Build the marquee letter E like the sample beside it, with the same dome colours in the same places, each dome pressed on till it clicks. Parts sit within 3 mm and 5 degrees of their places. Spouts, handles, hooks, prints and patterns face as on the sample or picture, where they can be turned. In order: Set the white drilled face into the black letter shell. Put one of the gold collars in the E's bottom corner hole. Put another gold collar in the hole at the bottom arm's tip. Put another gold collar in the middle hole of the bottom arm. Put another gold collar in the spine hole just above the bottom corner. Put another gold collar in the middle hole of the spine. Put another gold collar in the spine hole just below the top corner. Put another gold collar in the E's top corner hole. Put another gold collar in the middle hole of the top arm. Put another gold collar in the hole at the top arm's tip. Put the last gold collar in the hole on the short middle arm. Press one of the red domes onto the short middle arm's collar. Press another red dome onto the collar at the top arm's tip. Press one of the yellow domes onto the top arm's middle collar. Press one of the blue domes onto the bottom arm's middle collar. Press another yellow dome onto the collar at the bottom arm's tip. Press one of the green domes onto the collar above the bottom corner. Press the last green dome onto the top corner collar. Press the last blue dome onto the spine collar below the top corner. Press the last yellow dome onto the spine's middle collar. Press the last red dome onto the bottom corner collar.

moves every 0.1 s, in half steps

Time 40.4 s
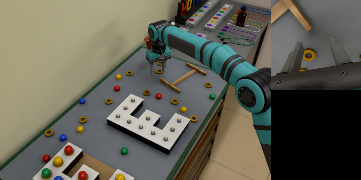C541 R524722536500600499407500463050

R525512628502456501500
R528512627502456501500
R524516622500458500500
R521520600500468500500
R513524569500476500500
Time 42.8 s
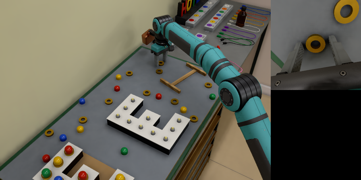C541 R529732565499600500426499433050

R501498498501500498472
hold
hold
R500496497
R499492494
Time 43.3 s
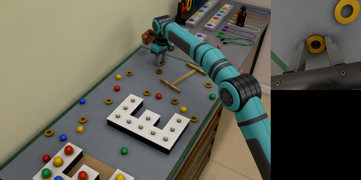C541 R529732565500600500426500433035

R499474482
R500452463500498500500
R499438427500496500500
R499442397500494500500
R497456376500494500500
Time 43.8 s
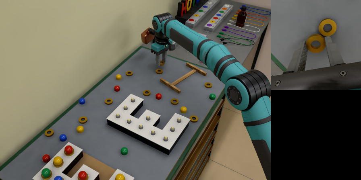C541 R529723552500600500428500431035

R497466369500494500500
R495478365500492500500
R495482365500492500500
R495484365499492502500
R495484365499494502500
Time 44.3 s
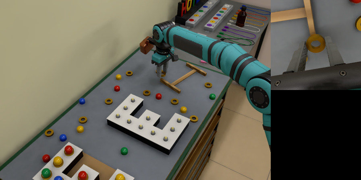C541 R528718522500600500432500427035

R498486364499494502500
R496486363500492500500
R495486365500492500500
R495486365500492500500
R495486365498494499500
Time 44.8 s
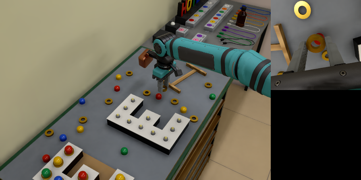C541 R527716492500600501436500423035

R495486365498494499500
R495486365500494500500
R497486366499492502500
R496486363499492502500
R495486365497492500500
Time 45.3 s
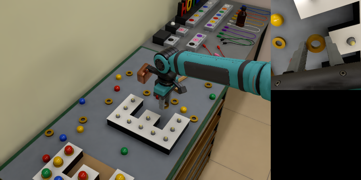C541 R526714462500600501441500420035

R495490365500494500500
R497492366500494500500
R497500366500494500500
R496506373497492500500
R498518402
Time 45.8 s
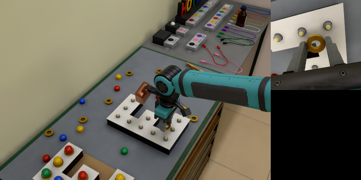C541 R526714436500600501444501417035

R499524434
R499520467500498500500
hold
hold
hold
hold
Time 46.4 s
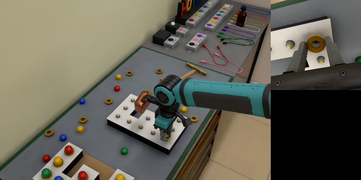C541 R525717427500600500446500416035

hold
R503498500
R503498502
hold
hold
R501498498
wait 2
R501506498
R500514497
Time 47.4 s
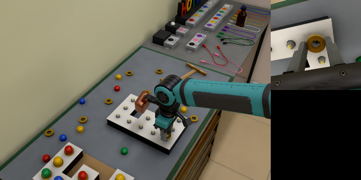C541 R526718427500600500446500416035

R500520497
R500518497
R501512498
R501508498
hold
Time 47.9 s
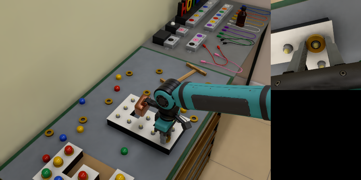C541 R525722427500600500446500416035

hold
hold
R501498498500500500510
R501498498500500500508
hold
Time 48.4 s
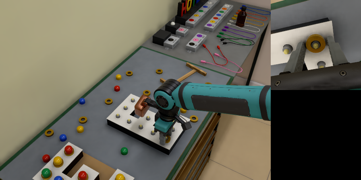C541 R525722427500600500446500416043

hold
R502494501
R506472505
R515448513500496500500
R538436536499484502500
R562440561500472500500
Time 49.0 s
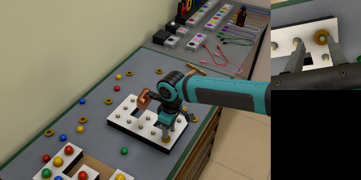C541 R529714431500600500451500413043

R581456582500464500500
R588468590500462500506
R591482592500462500500
R591490592501462498500
R588512590501462498500
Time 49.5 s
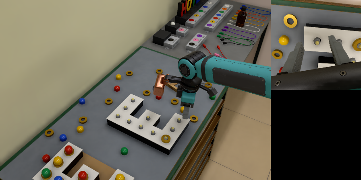C541 R548708451499600500478500402049

R580536581501464498500
R562572561501472498500
R540592540501482498500
R521590518
R508570506
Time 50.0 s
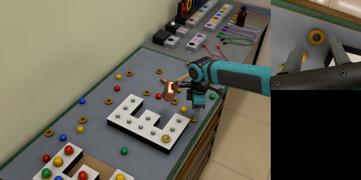C541 R559725463500600499495499400049

R503538500
R500516497
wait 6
R500496497
hold
hold
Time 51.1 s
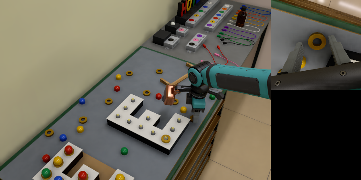C541 R559729462500600500495500400049

R499500494
R498504493502498501500
R496508495
R498512496
R500512497
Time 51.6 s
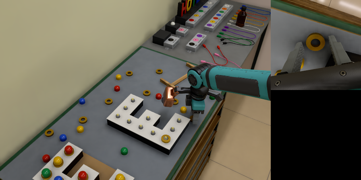C541 R559731462500600500496500400049

R501510498
hold
hold
hold
R500498497500500500473
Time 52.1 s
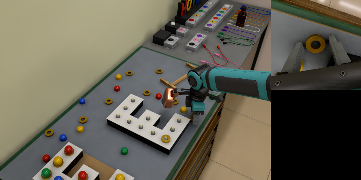C541 R559732462500600500495500400048

hold
hold
hold
R501486498
R501466498
R500436497
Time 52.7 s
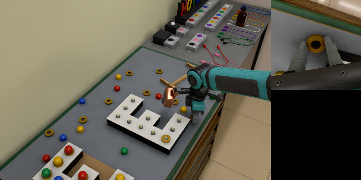C541 R559731462500600500496500400033

R495412494500502500500
R479408485500510500500
R456422472500520500500
R435458460500528500500
R426496453500530500500
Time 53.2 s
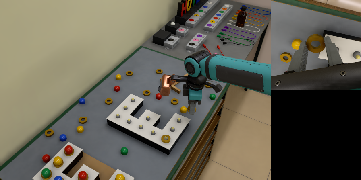C541 R552713458500600500486500401033

R430518456499528502500
R444522464499524502500
R465514477499516502500
hold
R496500495
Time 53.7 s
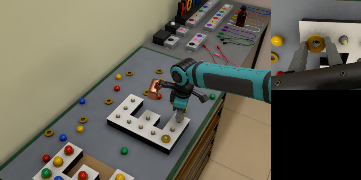C541 R541717451500600500470500405033

hold
hold
R501504498
R500512497
R500518497
R500518497
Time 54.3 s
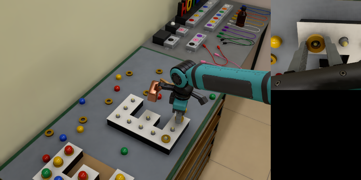C541 R541720451500600500470500405033

R501514498
R501510498
hold
R501500498
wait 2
R501498498501500498511
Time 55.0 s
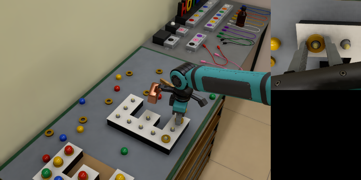C541 R541722451500600500470500405033

hold
hold
hold
R502482501
R505458506
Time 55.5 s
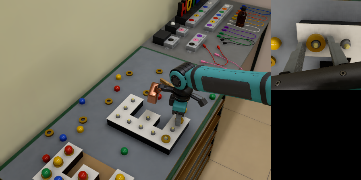C541 R541721451500600500470500405044

R519438524500504500500
R538434550500506500500
R555452578500510500500
R564478595500510500500
R567502601500512500500
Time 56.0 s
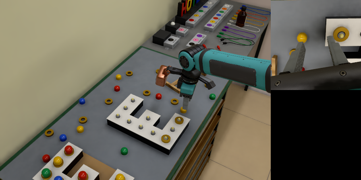C541 R550711466500600500464500407044

R569518603500512500500
R570528601502512501506
R570534601503510500500
R569534598503510500500
R568534597501510498500
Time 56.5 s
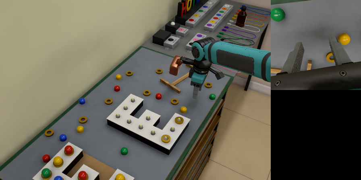C541 R566718489499600500456500410050

R566534599500512500500
R566534599501512498500
R566534599501512498500
R566534596501510498500
R557528584503508500500
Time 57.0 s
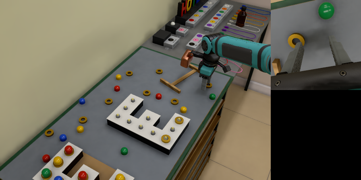C541 R580726511500600499448499414050

R546524566503506500500
R530512540501504498500
hold
R504498505500502500500
hold
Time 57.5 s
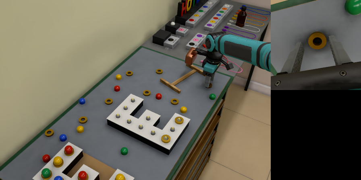C541 R585728519500600500446500416050

hold
hold
R499500494
R498502493
R498508493
R498512496
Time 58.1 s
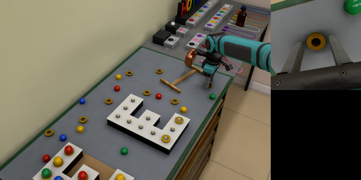C541 R585730518500600500446500416050

R500514497
R498510499
hold
hold
R501498498
R501498498500498500473
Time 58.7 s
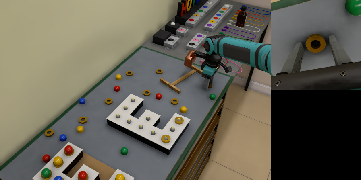C541 R585732518500600500446500416050

hold
hold
hold
R493488485
R479476465
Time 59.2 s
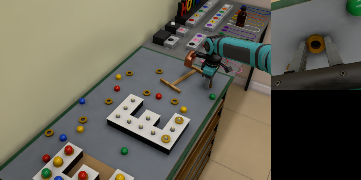C541 R584732518500600500446500416032

R460464436
R444462411
R433464396
R429466388
R427468387
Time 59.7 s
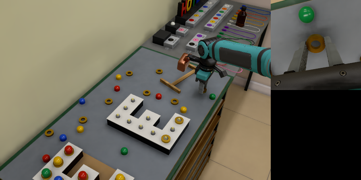C541 R572725500500600500446500416032

R425470385
R425472385
R425472385
R427472387
R425472385
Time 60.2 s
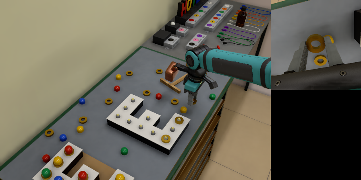C541 R556719474500600500446500416032

R425474385
R427474384
R427480387
R427486387
R435500403
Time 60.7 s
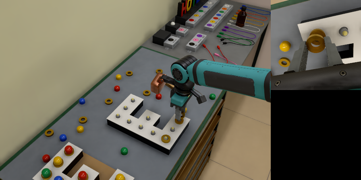C541 R540714449500600500446500416032

R453512426
R472518457
R488514479
hold
hold
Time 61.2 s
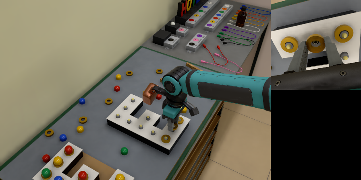C541 R533717439500600500446500416032

hold
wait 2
R500506500
R500514500502502501500
R500520500
R501518498
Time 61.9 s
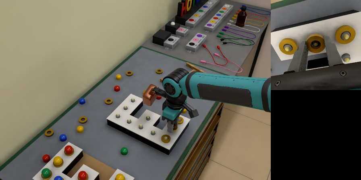C541 R533720439499600500446500416032

R501514498
R501510498
hold
hold
hold
R501498498500500500511
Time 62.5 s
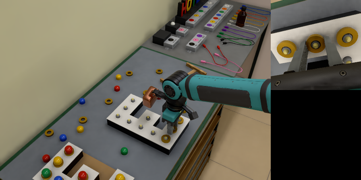C541 R533722439499600500446500416032

hold
hold
hold
R500494500
R502474504
R503452512
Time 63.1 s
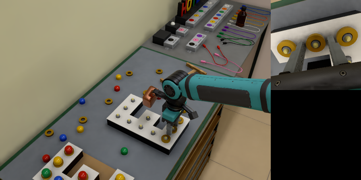C541 R533721439500600500446500416043

R510440537
R513446567
R516474593
R516502606501500498506
R518526607
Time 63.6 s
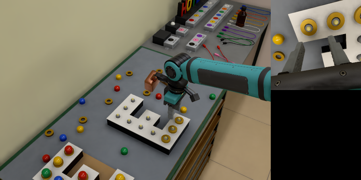C541 R535713454499600500446500416050

R519538606
R520546604500500500500
R519548603
R518548600
R516542593
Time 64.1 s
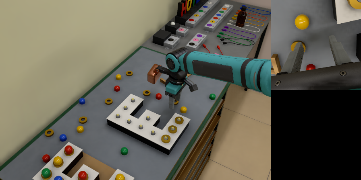C541 R539723478500600500446500416049

R514534575
R510524554
R507512528
hold
hold
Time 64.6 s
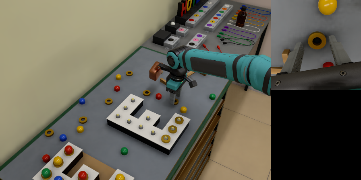C541 R541729490500600500446500416049

R500496497
hold
hold
R498500496
R499502494
R499508494
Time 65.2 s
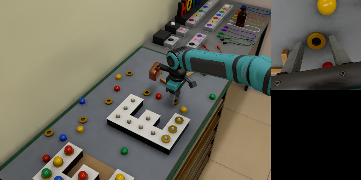C541 R541729490500600500446500416049

R501512496
R500512497
R500510497
hold
R501502498
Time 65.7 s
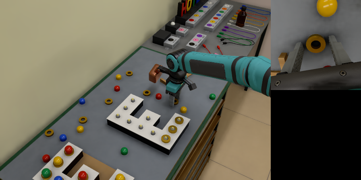C541 R541732489500600500446500416049

hold
R501498498500500500473
hold
hold
hold
R496488489
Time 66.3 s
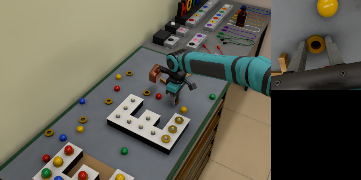C541 R541732490500600500446500416035

R488470476
R477452451
R463444426
R454448404
R447456394
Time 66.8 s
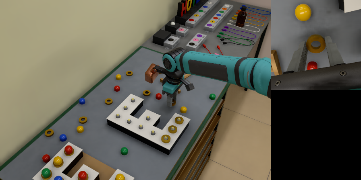C541 R535723478500600501446500416035

R446462391
R446466391
R446470391
R445472390
R445476390
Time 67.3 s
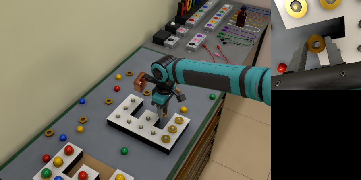C541 R523716454500600501446501416035

R446484391
R454496407
R467512431
R481516461
R493512482
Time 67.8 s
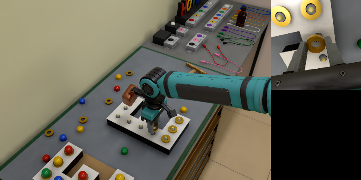C541 R513717435500600500446501416035

hold
R501498498
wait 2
R501506498
R501514498
R501518498
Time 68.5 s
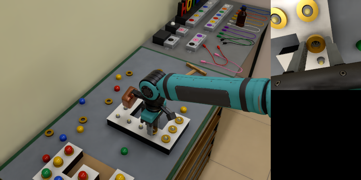C541 R513719435500600500446500416035

R503516500
R503514500
R503510500
R501506498
hold
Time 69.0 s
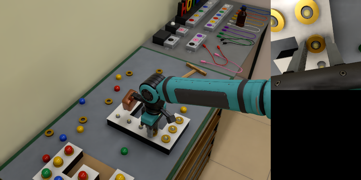C541 R513722435500600500446500416035

hold
hold
R501496498500498500510
R501496498500498500509
R502492501
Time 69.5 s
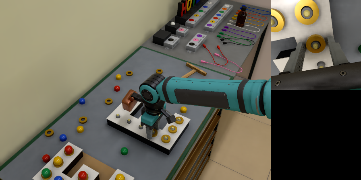C541 R513722434500600500446500416044

R502470507
R503444520
R506428552
R513434587
R516460616
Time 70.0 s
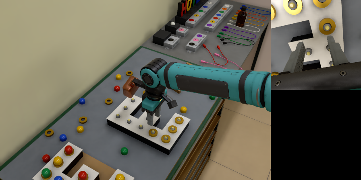C541 R514710445500600500446500416044

R518484630
R518506635
R519518633
R518524630
R517526629503500500506
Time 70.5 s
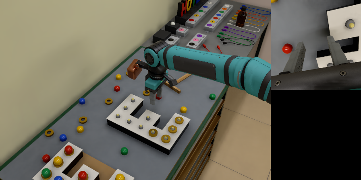C541 R518713475500600500446500416044

R517526632
R517526632
R517526632500500500500
R517526629
R517528629
